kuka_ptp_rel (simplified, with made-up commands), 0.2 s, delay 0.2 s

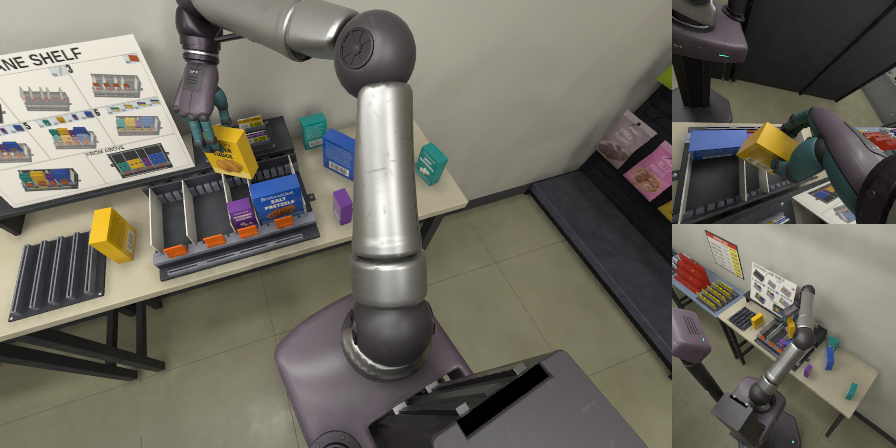R joints 21 49 54 60 -4 103 -109, 529 102 239, -3 -4 -100, -72 69 0, 32, tips 15 22 124, 23 70 125, 7 70 125, -10 42 56, -22 42 51. Torso joints 703. Base. Camera 3 121 693, 45 -24 -86, -47 -88 0

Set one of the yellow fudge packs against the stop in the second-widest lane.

PTP_REL {A1 -5.56, A2 1.97, A3 0.77, A4 -0.78, A5 -3.50, A6 2.12, A7 -4.97}
GRIP(17.7)
